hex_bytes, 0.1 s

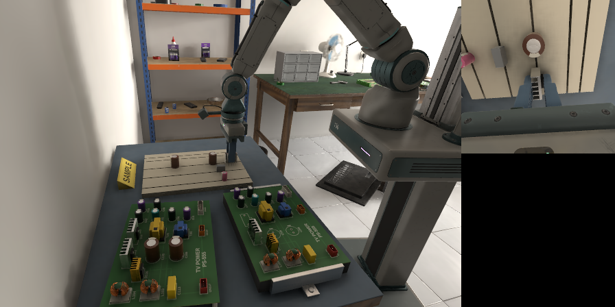R 16 388 746, 0 100 -1, -25 1 97, 16. Camera 423, 2 45 89, 100 -4 0

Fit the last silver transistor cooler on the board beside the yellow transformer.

8018007D48017FA81DFFF
